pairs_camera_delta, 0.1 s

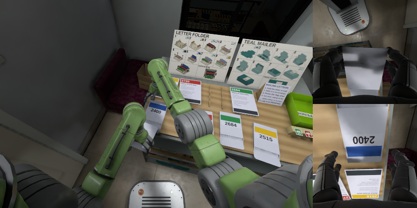R 9 -18 811, 0 57 82, -95 -25 18, 126, tips 19 -73 147, 18 73 147, -18 73 147, -18 -73 147. L -86 201 678, -2 65 76, -92 -31 23, 99, tips 18 58 147, 18 -58 147, -18 -57 147, -18 56 147. Base. Head 0 55. Camera 728, 0 -57 -82

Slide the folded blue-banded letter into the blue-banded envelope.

R: position x=+0 y=+12 z=+14 grip=-1 thumb thumb_x=+0 thumb_y=+2 thumb_z=+0 index index_x=+0 index_y=-3 index_z=+1 middle middle_x=+0 middle_y=-3 middle_z=+1 ring ring_x=+0 ring_y=+3 ring_z=+1 | L: position x=+3 y=-2 z=+7 rotation rx=-2.9 ry=-1.3 rz=+0.3 grip=-15 thumb thumb_x=+0 thumb_y=-4 thumb_z=+0 index index_x=+0 index_y=+10 index_z=+1 middle middle_x=+0 middle_y=+10 middle_z=+1 ring ring_x=+0 ring_y=-11 ring_z=+1 | base forward=+0 left=+0 turn_left=+0.0
